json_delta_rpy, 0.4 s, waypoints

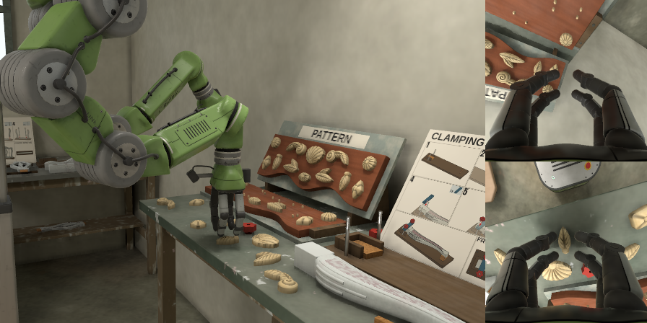R 375 -91 37, 0 0 -100, 22 97 0, 26, tips 18 -21 146, 18 21 147, -18 21 146, -18 -21 147. L 586 299 205, 59 12 -80, -37 92 -13, 19, tips 19 18 147, 18 -18 147, -18 -18 147, -18 17 147. Base. Camera -114 -1001 371, 49 85 -17, 87 -50 2

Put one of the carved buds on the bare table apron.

{"right": {"position": {"x": -0.3, "y": -2.0, "z": -16.5}, "rotation": {"roll": -0.3, "pitch": -0.4, "yaw": 4.5}, "grip": 0.21, "thumb": {"thumb_x": 0.0, "thumb_y": -0.9, "thumb_z": 0.1}, "index": {"index_x": 0.0, "index_y": 0.4, "index_z": 0.1}, "middle": {"middle_x": 0.0, "middle_y": -0.1, "middle_z": 0.0}}, "left": {"position": {"x": -0.1, "y": 0.2, "z": -0.1}, "grip": 0.16, "thumb": {"thumb_x": 0.3, "thumb_y": 0.7, "thumb_z": 0.4}, "index": {"index_x": 0.0, "index_y": 0.3, "index_z": -0.1}, "middle": {"middle_x": 0.0, "middle_y": 0.4, "middle_z": -0.1}, "ring": {"ring_x": 0.0, "ring_y": -0.4, "ring_z": -0.1}}, "base": {"forward": -0.1, "left": 0.1, "turn_left": 0.0}}
